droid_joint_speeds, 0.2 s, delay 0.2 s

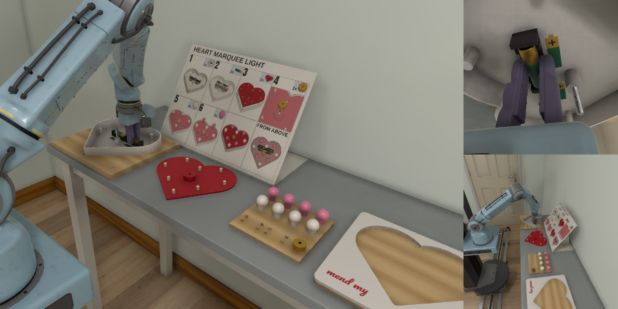R joints 1 49 38 100 -55 54 -46, 545 216 824, 0 0 -100, -100 1 0, 13. Torso joints 468. Base. Camera -73 -570 1303, 73 50 -47, 60 -80 6

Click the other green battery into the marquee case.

[-0.01, 0.01, -0.01, 0.00, -0.01, 0.00, 0.01, 0.68, 0.000, 0.000, 0.000, 0.00]
